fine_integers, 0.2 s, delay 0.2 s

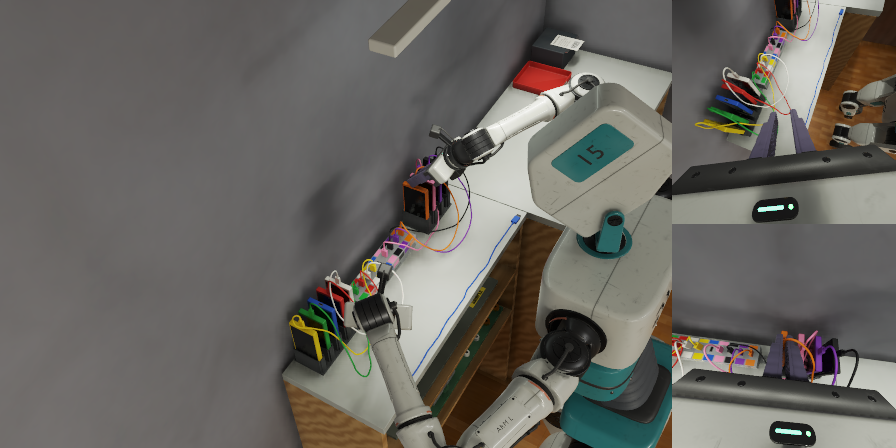R 600 -190 177, 67 -1 -74, -1 -100 0, 6. L 421 257 231, 27 -49 -83, -89 -45 -3, 24. Base. Camera -141 1035 1544, 44 -53 -72, -83 -55 -11
60035,-19002,17700,29270,-67,11305,586,42094,25747,23086,23449,-14582,7373,2387,0,0,0

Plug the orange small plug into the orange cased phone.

59593,-18994,18089,29288,-67,11276,2086,42174,25462,23054,23606,-14393,7410,1987,0,4,3
